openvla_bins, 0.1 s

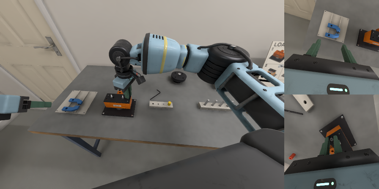R -70 1 475, 0 68 73, -42 66 -62, 14. L -395 37 357, 1 12 99, 100 2 -1, 66. Base. Head -14 47. Camera 445, 0 -68 -73

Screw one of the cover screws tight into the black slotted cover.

128 128 128 128 128 128 0 128 128 128 128 128 128 154 128 128 128 128 128
